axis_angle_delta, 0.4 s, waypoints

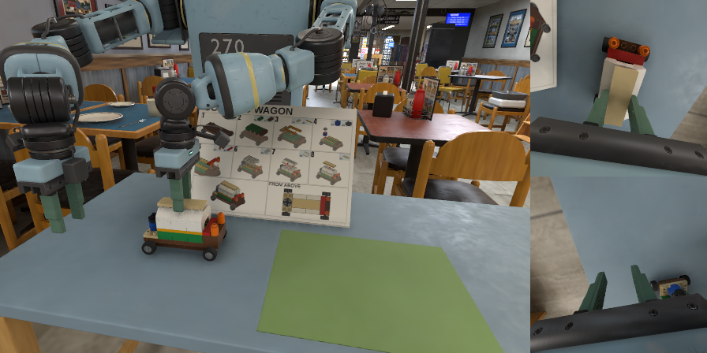R 583 -249 113, 1 -1 -100, -100 5 -1, 40. L 477 -77 108, 0 -1 -100, 100 -5 0, 31. Base. Camera 1044 137 401, -92 -7 -37, -9 100 2

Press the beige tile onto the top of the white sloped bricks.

right position: 0.3 0.0 0.2; rotation: 0.73 0.35 0.59 0.8
left position: 0.0 0.4 0.0; rotation: 0.84 -0.11 -0.53 1.0; gripper: 4.6
base: 0.0 0.0 0.0
